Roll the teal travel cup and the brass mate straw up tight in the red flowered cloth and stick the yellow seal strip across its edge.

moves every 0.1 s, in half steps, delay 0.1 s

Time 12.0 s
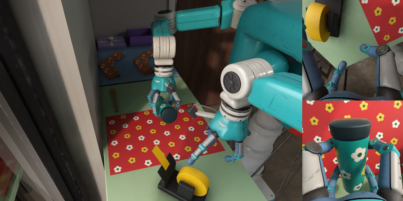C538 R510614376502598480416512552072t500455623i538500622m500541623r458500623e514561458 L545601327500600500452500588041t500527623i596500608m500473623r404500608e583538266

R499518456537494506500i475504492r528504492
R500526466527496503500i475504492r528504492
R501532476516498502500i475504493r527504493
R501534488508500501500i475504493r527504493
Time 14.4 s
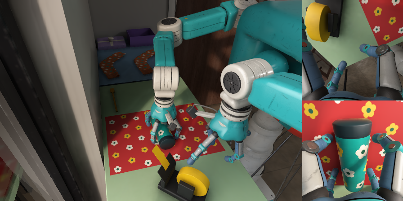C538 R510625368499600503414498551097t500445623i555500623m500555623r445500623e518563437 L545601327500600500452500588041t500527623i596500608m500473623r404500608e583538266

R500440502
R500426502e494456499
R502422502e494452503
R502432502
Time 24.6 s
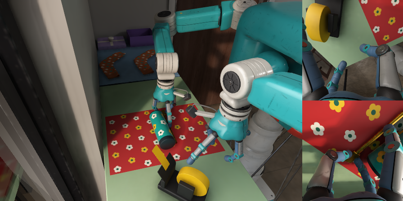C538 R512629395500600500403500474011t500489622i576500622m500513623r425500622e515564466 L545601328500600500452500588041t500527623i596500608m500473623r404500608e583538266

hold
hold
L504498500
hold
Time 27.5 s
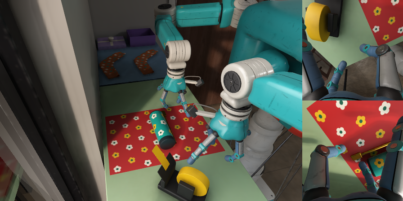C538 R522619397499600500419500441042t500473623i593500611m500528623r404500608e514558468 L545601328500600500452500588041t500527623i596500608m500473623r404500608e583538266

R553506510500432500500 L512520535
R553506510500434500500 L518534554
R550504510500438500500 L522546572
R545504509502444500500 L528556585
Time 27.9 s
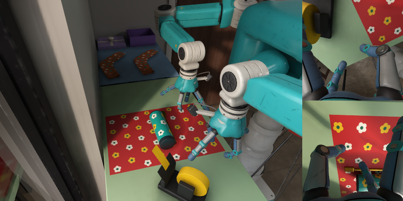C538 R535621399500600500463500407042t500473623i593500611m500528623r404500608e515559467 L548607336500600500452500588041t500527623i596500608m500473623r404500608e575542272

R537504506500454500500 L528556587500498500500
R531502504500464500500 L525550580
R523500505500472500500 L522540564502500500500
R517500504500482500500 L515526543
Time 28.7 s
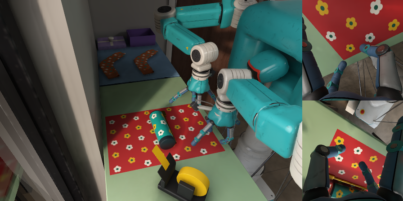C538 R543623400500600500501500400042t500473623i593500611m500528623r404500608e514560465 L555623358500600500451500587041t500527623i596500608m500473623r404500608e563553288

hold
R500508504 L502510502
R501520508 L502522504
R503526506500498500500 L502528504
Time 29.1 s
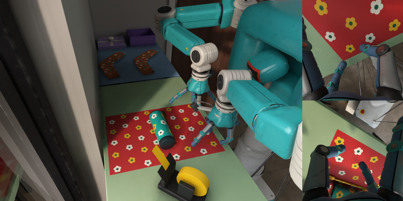C538 R543624401500600500501500400042t500473623i593500611m500528623r404500608e514560465 L555624358500600500451500587041t500527623i596500608m500473623r404500608e563554288

R502526504 L500526502
R502524502 L502524500
R502520500 L502520500
R502512500 L502512500
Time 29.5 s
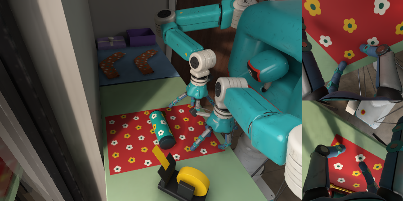C538 R543630401500600500502500400041t500473623i593500611m500527623r404500608e515564466 L555630359500600500452500587041t500527623i596500608m500473622r404500608e563558289

L502512500m500499501
Lt500501501
Lm500498502
Rt500503501m500497501 L502510500t500499500i500500501m500502500
R502504498m500496500 L500508502t500495499i498500502m500507499r503500503
R502504496t500504500m500495500 L498504504t500492498i495500504m500511497r505500504
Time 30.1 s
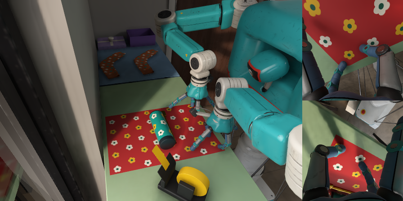C538 R543630401500600500502500400040t500473623i593500611m500527623r404500608e515564466 L555630359500600500452500587040t500527623i596500608m500473622r404500608e563558289

R501504494t500504500m500495500 L499502506t500493498i495500504
R501504492t500504500m500495500 L499502506t500494499i495500504m500507498r505500504
R501502494m500496500 L499500506t500496499i495500504m500505499r505500504
R501502494t500503501m500496501 L499500506t500497500i495500504r505500504
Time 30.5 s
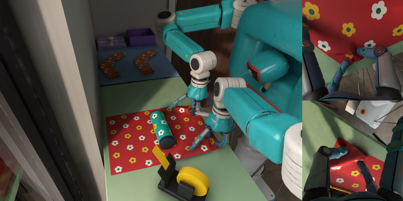C538 R544630400500600500502500400029t500479622i593500611m500521623r404500608e515565464 L554630360500600500452500587023t500519620i592500612m500483619r409500612e562559290

R501502494t500503501m500496501 L497500506t500497500i494500504m500503500r506500504
R501502492t500503501m500496501 L497498506i494500504m500503500r506500504
R501502492t500504500m500496500 L497498506t500498501i494500504m500503500r506500504
R501504494t500504500m500496500 L499498506t500498500i494500503m500503499r506500503
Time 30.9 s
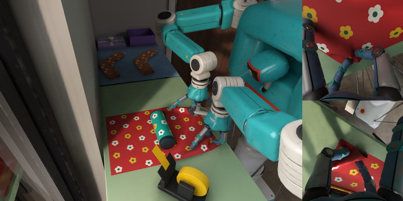C538 R544630398500600500502500400018t500484623i593500611m500515623r404500608e515565463 L553630361500600500452500587014t500515620i585500617m500488619r416500617e561559292

R501502494t500504500m500496500 L499498506t500498500i494500503m500503499
R501502494t500503501m500497501 L497498506t500498500m500503499
Rt500503501m500497501 Li495500502r504500502
Rt500503501m500497501 L500498502500498500500m500502500r504500502
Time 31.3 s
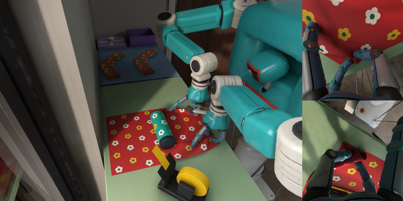C538 R544631397500600500502500400008t500489622i593500611m500510622r404500608e515565462 L553630363500600500452500588008t500512619i579500620m500490618r421500620e561559293

Rt500503501m500496501 Lt500499500m500502500
Rt500503501m500496501 Lm500502500
Rt500504501m500496501 Lt500498500m500502500
Rt500501500m500494502 Lm500502500
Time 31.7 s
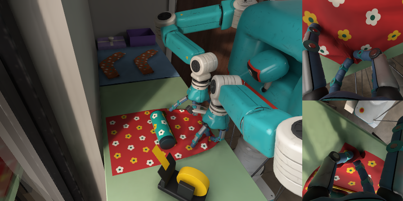C538 R543630396500600500502500400000t500493623i593500611m500506623r404500608e515565461 L553630363500600500451500587005t500511620i577500621m500492618r424500622e561559293

Rt500504498i503500498m500494497r500500501 Lt500498500
Rt500510495i501500499m500488493r502500502 Lt500498500m500502500
Rt500514493i497500502m500487490r505500504 Lm500502500
Ri495500504r505500504 Lt500498500m500502500
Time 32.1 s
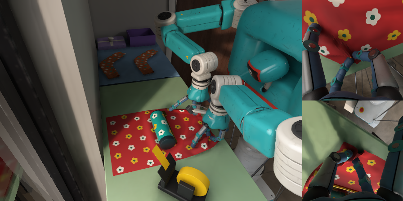C538 R543630396500600500502500400000t500492624i594500611m500505624r405500609e515565461 L553630363500600500451500587001t500508620i577500621m500494618r424500622e561559293

Ri495500504r505500504 Lm500503499
Ri495500504r505500504 Lt500497499
Ri494500504r505500504
Rt500511494i494500504r506500504 Lm500504499
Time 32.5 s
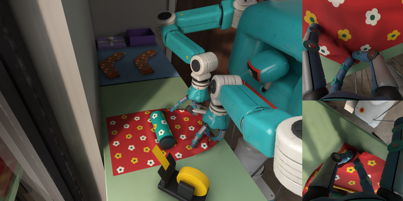C538 R543630396500600500502500400000t500493624i588500615m500505624r411500614e515565461 L553630363500600500451500587000t500508620i577500621m500495619r424500622e561559293

Ri495500503r506500504
Ri495500503r506500504
Ri496500502r506500503 Lt500496499m500504498
Ri496500502r506500503
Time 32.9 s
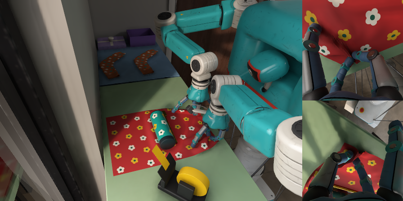C538 R543630396500600500502500400000t500493624i582500619m500505624r417500618e515565461 L553630363500600500451500587000t500508620i576500621m500495620r424500622e561559293

Ri497500502
R500498500i496500502r505500502 L498494498m500505497
R498488500i497500501 L496482498t500496498
R492470499i499500500 L492466497
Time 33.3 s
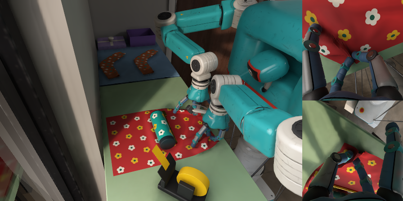C538 R543630396500600500502500400000t500492624i578500621m500505624r423500621e515564461 L552630363500600500451500587000t500507621i576500621m500494620r424500622e561558293

R488454497i499500500e494464503 L488454497
R485446496i498500501 L483448496
R481446494i498500501 L479448494
R481456496 L483456494e502466496
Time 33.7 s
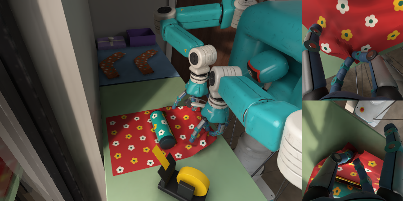C538 R540621396500600500502500400000t500492624i576500622m500505624r425500622e514557462 L549620362500600500451500587000t500507621i575500622m500494620r424500622e561552291

R488468497 L487468495
R494480499 L494480499
hold
hold
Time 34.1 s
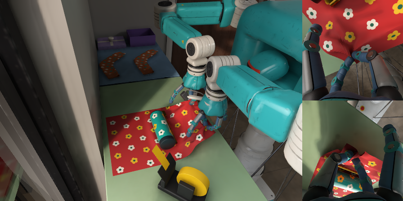C538 R538615395500600500502500400000t500492624i575500622m500505624r425500622e514554462 L547615361500600500451500587000t500507621i575500622m500494620r424500622e561548291

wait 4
R502500500
hold
hold
hold
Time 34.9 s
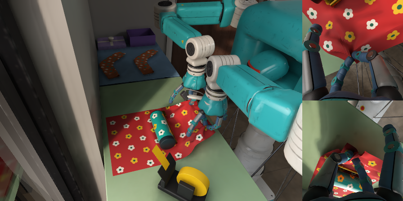C538 R537615395500600500502500400000t500492624i575500622m500505624r425500622e514554462 L547614361500600500451500587000t500507621i575500622m500494620r424500622e561548291

R490486497 L490488497
R477474495 L475476493
R463464490 L460464488
R450460488 L450460486
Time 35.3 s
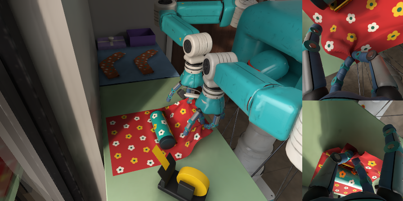C538 R534612394500600500502500400000t500492624i575500622m500505624r425500622e514553463 L543611360500600500451500587000t500507621i575500622m500494620r424500622e561547291

R442464485 L442464485
R438470483 L438472483
R435482481 L435482481
R433490480 L433490482
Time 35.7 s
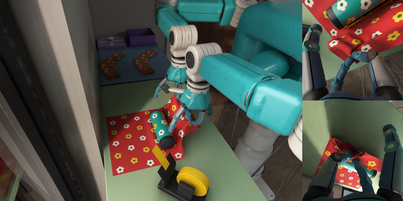C538 R519605390500600500502500400000t500492624i575500622m500505624r425500622e514548462 L528605356500600500451500587000t500507621i575500622m500494620r424500622e561544292

R433500480 L433500482
R435508481 L434510484
R438518483 L438520483
R440526483 L440526483
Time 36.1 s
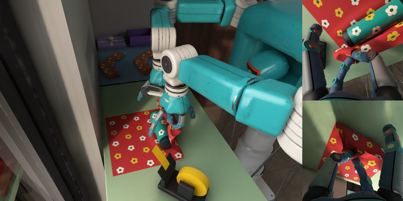C538 R505607386500600500502500400000t500492624i575500622m500505624r425500622e514550457 L514607352501600500451500587000t500507621i575500622m500494620r424500622e559546296

R446536484 L446536486
R456546485 L454546487
R469556490 L469558492
R481560494e505530487 L481560496
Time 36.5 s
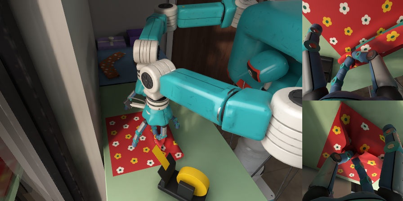C538 R495617383500600500502500400000t500492624i575500622m500505624r425500622e514556452 L503617349500600500451500587000t500507621i575500622m500494620r424500622e557553301

R492552499e503524492 L494554499
R500540500e504520498 L500538500
R504522500 L504520502
L502504502
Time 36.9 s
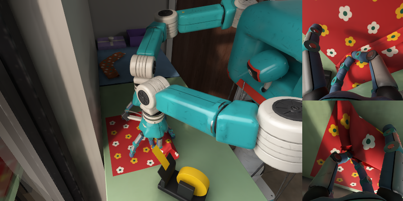C538 R493626383500600500502500400000t500492624i575500622m500505624r425500622e515560451 L502626349500600500451500587000t500507621i575500622m500494620r425500622e557558303

hold
hold
hold
hold
hold
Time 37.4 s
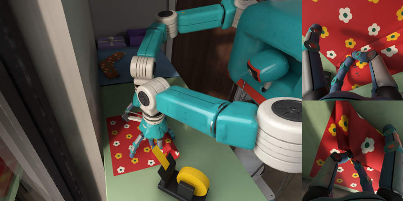C538 R493627383500600500502500400000t500492624i575500622m500505624r425500622e515560451 L502626349500600500451500587000t500507621i575500622m500494620r425500622e557558303

R502494502
hold
R502496500
hold
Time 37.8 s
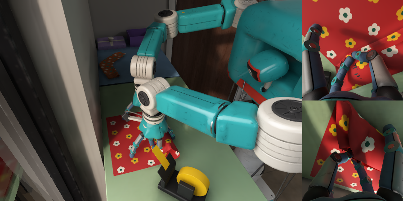C538 R493626383500600500502500400000t500492624i575500622m500505624r425500622e515560451 L502626349500600500451500587000t500507621i575500622m500494620r424500622e557558303

hold
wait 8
R513502507 L515500504
R527504511 L527504509
R542504515 L542506513
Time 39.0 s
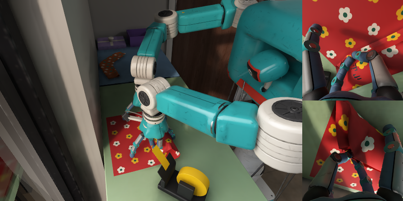C538 R494627383500600500502500400000t500492624i575500622m500505624r425500622e515560451 L503626349500600500451500587000t500507621i575500622m500494620r425500622e557558303

R550502518 L550502518
R553502522 L555500520
R555500522 L555498520
R555498520 L557498520
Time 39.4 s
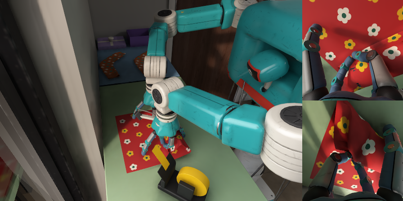C538 R505628387499600500502500400000t500492624i575500622m500505624r425500622e515561458 L514628353500600500451500587000t500507621i575500622m500494620r424500622e559558298

R555498520e499494522 L555498520
R553498520 L555498520
R553498520 L552498518
R544498517 L544498515
